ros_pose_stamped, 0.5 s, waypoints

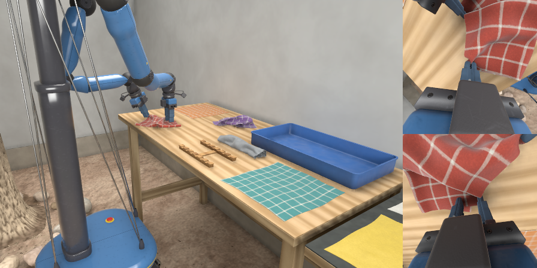R 463 126 14, 0 -3 -100, 0 100 -3, 34. L 358 212 34, 40 -4 -92, -77 -56 -31, 2. Base. Camera -261 -1316 478, 52 79 -32, 84 -54 1
right_pose: {position: {x: 0.4629, y: 0.1263, z: 0.0142}, orientation: {x: 0.001, y: 1.000, z: -0.013, w: 0.000}}
right_gripper: {position: 0.0338}
left_pose: {position: {x: 0.3584, y: 0.2124, z: 0.0337}, orientation: {x: -0.863, y: 0.463, z: -0.187, w: 0.077}}
left_gripper: {position: 0.0021}
base: {forward: 0.0000, left: 0.0000, turn_left: 0.000}

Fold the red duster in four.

right_pose: {position: {x: 0.4629, y: 0.1297, z: 0.0120}, orientation: {x: 0.001, y: 1.000, z: -0.018, w: 0.001}}
right_gripper: {position: 0.0238}
left_pose: {position: {x: 0.3589, y: 0.2127, z: 0.0335}, orientation: {x: -0.863, y: 0.463, z: -0.187, w: 0.077}}
left_gripper: {position: 0.0052}
base: {forward: 0.0000, left: 0.0002, turn_left: 0.000}
